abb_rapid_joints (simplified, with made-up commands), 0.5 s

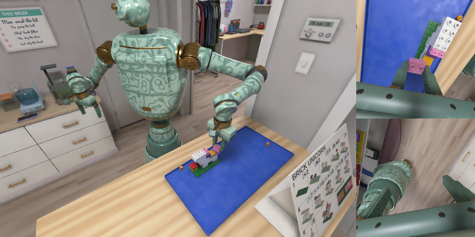R joints -8 47 5 145 161 165 145, 241 -336 147, -3 0 -100, 0 -100 0, 110. L joints -27 75 21 125 105 -106 32, 298 422 157, 1 1 -100, -50 -87 -2, 30. Torso joints 375. Base. Camera 825 427 686, -76 -27 -60, -32 95 -3
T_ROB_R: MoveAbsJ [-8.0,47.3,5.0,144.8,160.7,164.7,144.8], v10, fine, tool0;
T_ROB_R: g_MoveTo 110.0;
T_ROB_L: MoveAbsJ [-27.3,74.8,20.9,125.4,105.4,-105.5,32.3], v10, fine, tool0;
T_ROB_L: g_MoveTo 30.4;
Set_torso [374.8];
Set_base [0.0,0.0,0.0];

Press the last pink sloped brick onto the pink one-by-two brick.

T_ROB_R: MoveAbsJ [-7.9,47.6,5.2,145.0,161.0,164.9,144.9], v10, fine, tool0;
T_ROB_L: MoveAbsJ [2.0,79.2,-11.7,129.0,103.9,-102.0,36.0], v300, fine, tool0;
T_ROB_L: g_MoveTo 0.0;
Set_torso [373.4];
Set_base [0.1,-0.1,0.0];
